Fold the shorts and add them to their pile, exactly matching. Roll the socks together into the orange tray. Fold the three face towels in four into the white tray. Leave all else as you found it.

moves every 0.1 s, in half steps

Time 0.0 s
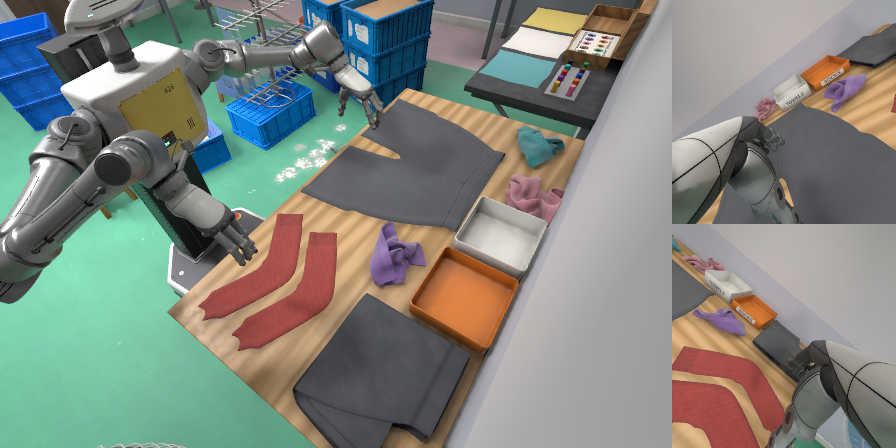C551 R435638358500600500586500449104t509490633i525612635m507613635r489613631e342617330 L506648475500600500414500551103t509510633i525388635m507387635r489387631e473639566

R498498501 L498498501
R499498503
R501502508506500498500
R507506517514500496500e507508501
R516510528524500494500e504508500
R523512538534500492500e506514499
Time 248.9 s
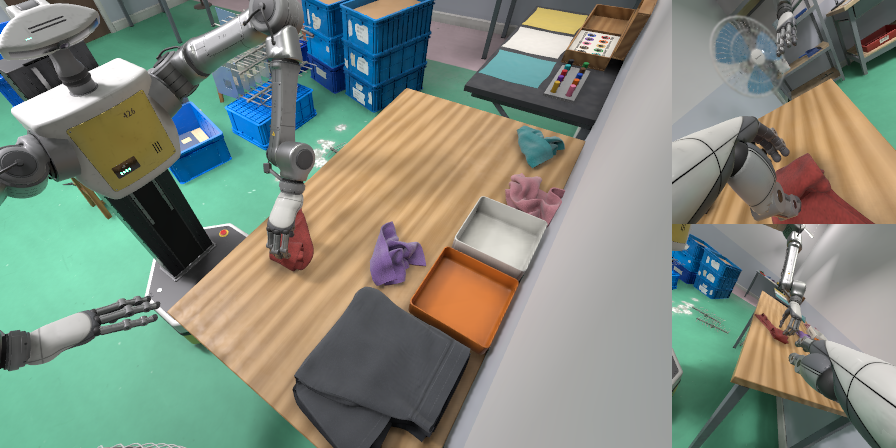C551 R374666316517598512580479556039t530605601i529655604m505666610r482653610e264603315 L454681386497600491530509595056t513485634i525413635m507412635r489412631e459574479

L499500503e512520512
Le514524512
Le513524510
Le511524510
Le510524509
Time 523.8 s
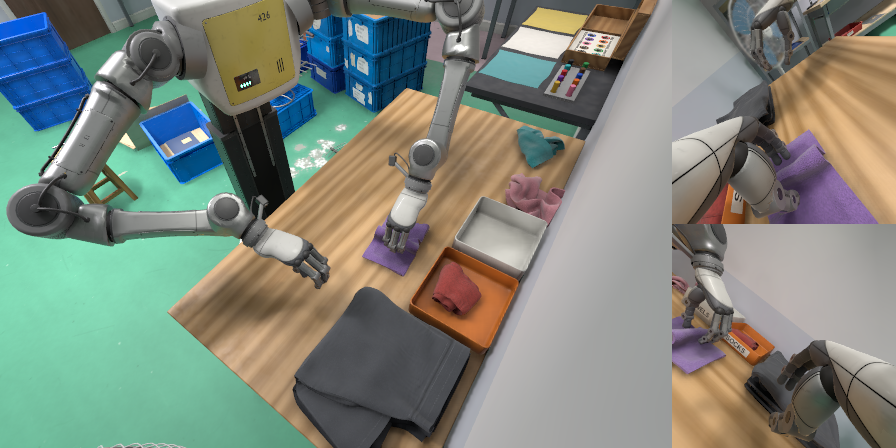C551 R478664352535592483583461460040t514523634i525579635m507579635r489579632e352613361 L530683390500600500549500587044t514479634i525419635m506419635r488418632e566576472

hold
hold
hold
L499504503t500501500i500499500m500499500r500498500
L499508503
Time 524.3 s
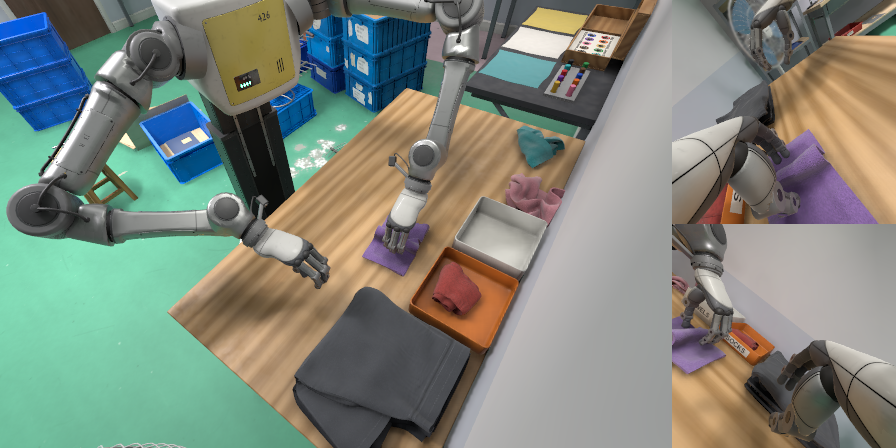C551 R478664352535592483583461460040t514523634i525579635m507579635r489579632e352613361 L530684390500600500549500587050t513482634i525416635m506416635r488415632e566576472

L499512503m500499500
L501512502
L501516502
L501516502
L499512503
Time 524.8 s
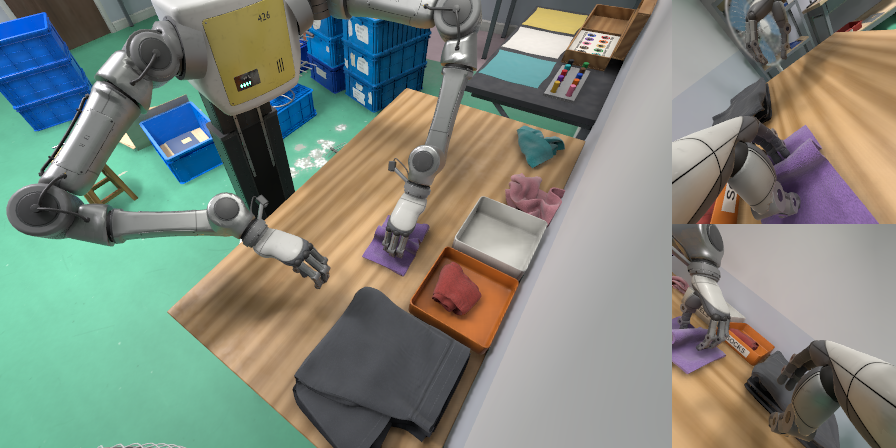C551 R478664352535592483583461460040t514523634i525579635m507579635r489579632e352613361 L530688390500600500549500587050t513483634i525416635m506416635r488415631e566580472

L499508503
hold
hold
hold
L502500504500498500500t500499500r500503500
L502502504498496501500t500495500i500503500m500501500r500505500
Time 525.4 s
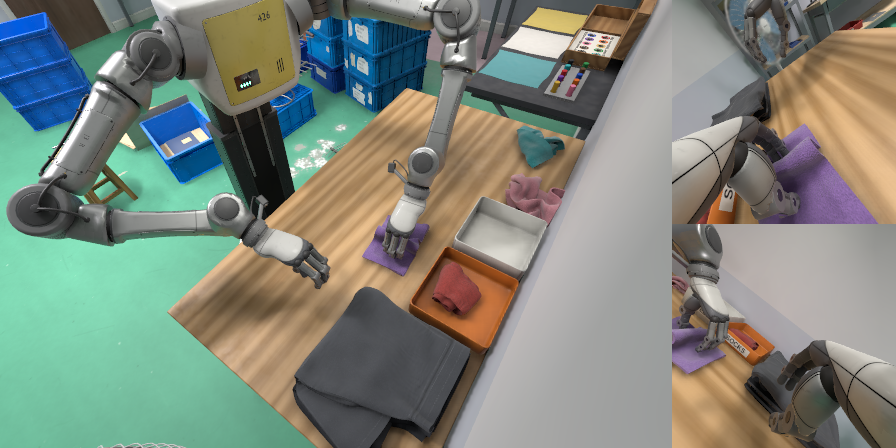C551 R478664352535592483583461460040t514523634i525579635m507579635r489579632e352613361 L530689390500600500548500588050t513482634i525416635m506416635r488416632e566581472

Lt500498500i500501500r500501500
L501500506t501496500i500504500m500505500r500503500
L502500506t501497500i500505500r500504500
L502502504m500505500
L501502502t500494499m500501500r500505500
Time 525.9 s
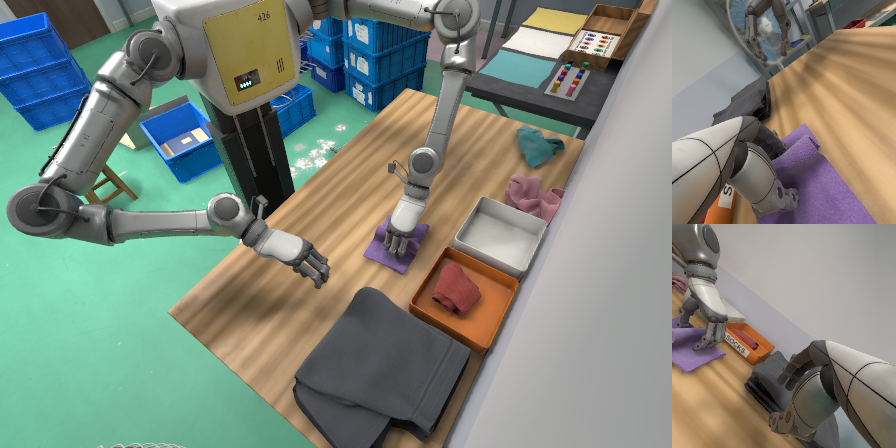C551 R478664352535592483583461460040t514523634i525579635m507579635r489579632e352613361 L531690390500600500547501588039t514477634i525422635m506421635r488422632e567582473

L499502503t501487498i499506499m500503499r500504500
L499502503t501483496i499509498m500505499r500504500
L499502503t501488497r500503500
Lt499497500i500503500r500503500
Lt499503502i500500501r500503500
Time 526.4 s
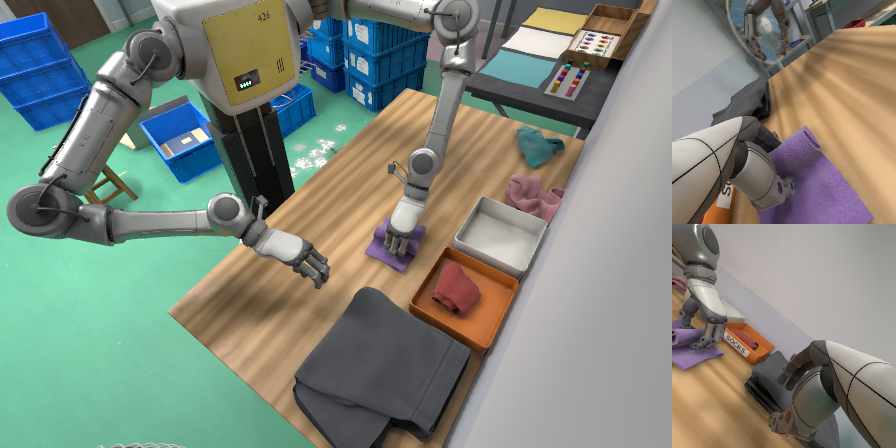C551 R478664352535592483583461460040t514523634i525579635m507579635r489579632e352613361 L531690390500600499547501588019t516463632i524429634m506426634r488428632e567583473

L502500504t498504502r500503500
Lm500501501r500503500
Lt499503501r500503500
Li501500500
Lt499503500i501499500
Lt499504500i501498500m500499500r500497500
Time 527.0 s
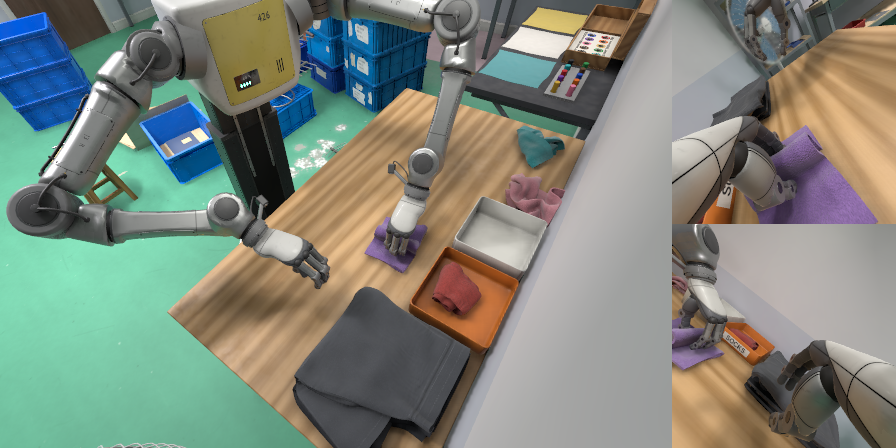C551 R478664352535592483583461460040t514523634i525579635m507579635r489579632e352613361 L531690390500600499547501588023t516467633i525429635m506427635r488432632e567583473

Lt499506500i500496500m500498500r500494500
Lt499506501i500496501r500493500
Lt499506501i500496501m500498501
Li500497501
Lt500499500i500499500r500502500
Lt501493499i500503500m500501500r500506500
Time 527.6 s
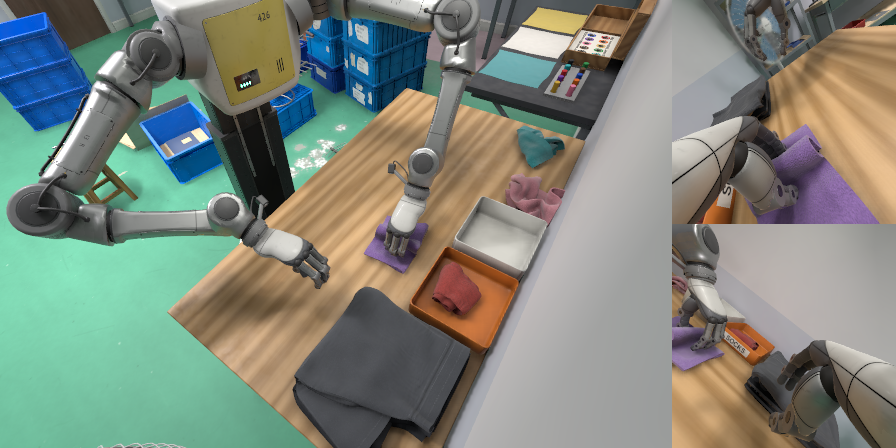C551 R478664352535592483583461460040t514523634i525579635m507579635r489579632e352613361 L531690390500600499547501588032t515474634i525425635m506425635r488424632e567583473

Lt501489498i500505499m500503499
Lt501488498i499506499
Lt501487497i499508498m500504499r500502500
Lt500490497m500504499r500502500
Lt500491497i500506498m500504499r500502500
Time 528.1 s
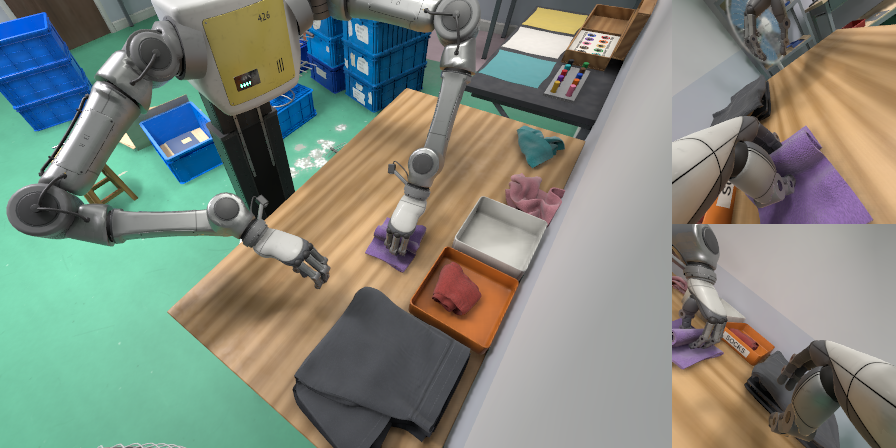C551 R478664352535592483583461460040t514523634i525579635m507579635r489579632e352613361 L531690390500600499547501588013t517460632i524432634m506429634r488431632e567583473

Lt500492498i500506499m500504500r500502500
Lt500493498
Lt500492498m500504499r500502500
Lt500491497i499506498m500505498r500503500
Lt500491497m500505499
Lt500491497i499507498
Lt500491497
